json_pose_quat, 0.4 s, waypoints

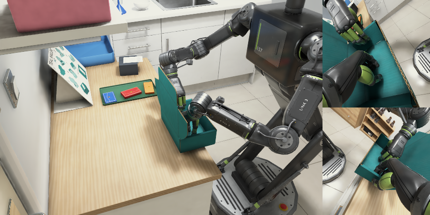R 425 -130 853, 0 -2 -100, -1 100 -2, 20, tips 15 39 123, 21 74 125, 4 75 125, -12 73 122, -27 71 109. L 431 26 819, -1 10 -99, -15 98 11, 24, tips 15 -28 124, 21 -66 125, 4 -66 125, -13 -66 121, -27 -69 109. Base. Camera 802 831 1589, -23 -78 -59, -95 31 -3
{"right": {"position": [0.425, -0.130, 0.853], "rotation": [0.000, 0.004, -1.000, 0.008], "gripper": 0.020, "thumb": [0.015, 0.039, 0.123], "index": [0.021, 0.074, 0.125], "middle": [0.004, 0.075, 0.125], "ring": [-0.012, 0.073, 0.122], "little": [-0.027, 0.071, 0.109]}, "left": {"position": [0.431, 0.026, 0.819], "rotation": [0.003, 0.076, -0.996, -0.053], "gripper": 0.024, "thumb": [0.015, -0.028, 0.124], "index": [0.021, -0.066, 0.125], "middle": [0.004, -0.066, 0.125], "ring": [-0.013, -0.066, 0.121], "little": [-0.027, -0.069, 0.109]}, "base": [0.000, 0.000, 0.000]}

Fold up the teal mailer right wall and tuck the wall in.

{"right": {"position": [0.427, -0.130, 0.856], "rotation": [0.001, 0.004, -1.000, 0.007], "gripper": 0.000, "thumb": [0.019, 0.071, 0.107], "index": [0.020, 0.053, 0.120], "middle": [0.004, 0.066, 0.123], "ring": [-0.012, 0.067, 0.121]}, "left": {"position": [0.427, 0.030, 0.804], "rotation": [0.006, 0.076, -0.994, -0.072], "gripper": 0.031, "index": [0.021, -0.081, 0.127], "middle": [0.004, -0.067, 0.126], "little": [-0.027, -0.070, 0.109]}}
